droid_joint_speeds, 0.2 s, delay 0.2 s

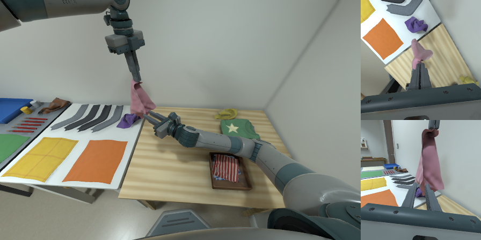R joints 44 25 -70 125 -6 -49 60, 595 104 223, 71 69 -14, 68 -72 -9, 26. L joints 119 24 -106 81 -64 91 107, 655 126 397, 0 0 -100, 79 -61 0, 2. Torso joints 735. Base. Camera 136 -9 660, 68 -8 -73, -11 -99 0

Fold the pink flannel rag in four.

[0.04, -0.05, -0.04, -0.10, -0.04, 0.05, 0.07, 0.79, 0.00, 0.00, 0.00, 0.00, 0.00, 0.00, 0.00, 0.98, -0.002, 0.000, 0.000, 0.00]
